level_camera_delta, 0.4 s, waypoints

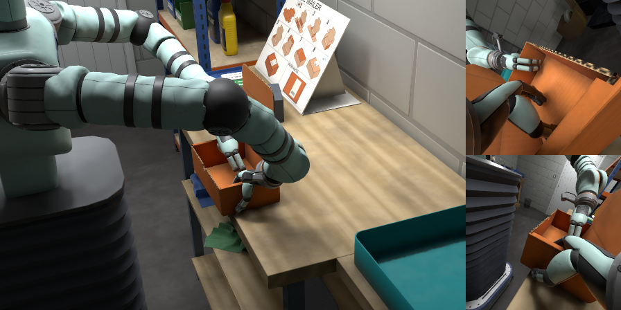R -46 781 1165, -40 91 -9, -34 -5 94, 16, tips 15 27 103, 19 55 105, 3 55 104. L -47 784 1324, 23 97 5, -32 3 95, 48, tips 11 -8 104, 16 -69 105, 4 -70 105. Base. Camera 1659, -3 49 87, 100 7 0

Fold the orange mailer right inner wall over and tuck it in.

R499507498499500502534t498482501i499515500m500515501 L500509501501500501499t503499501i501499500m500500500 B500500500
